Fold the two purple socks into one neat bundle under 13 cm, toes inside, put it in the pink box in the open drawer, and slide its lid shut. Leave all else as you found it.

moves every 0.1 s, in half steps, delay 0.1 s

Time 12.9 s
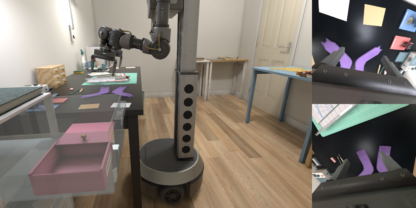C518 R416536592479598499598521503085e496501622 L420536511478598498402478497110e503501495

R446580445496528480500 L405572547499524483460
R449580444498528480471 L405572547499524483460
R453576445497526482500 L409568548499526485462
R459572451499524485491 L412568545499524485468
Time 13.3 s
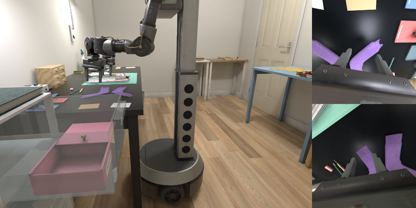C518 R406552582492600501598508485041e479499616 L402551521490600500401490513064e480497497

R469566465497518489500 L427566537500520487500
R481560479 L447564527501514492500
R494548492 L472556514499508496500
R501534498 L490544505
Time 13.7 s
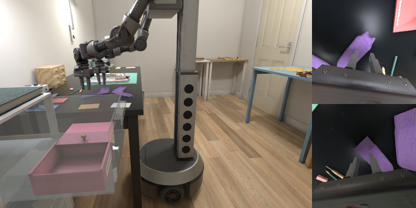C518 R399566574501600500596499472032e467495609 L387565528500600500404500526032e454484501

R502524501 L499534502
R500520500 L500526500
R498512499 L500516500
hold
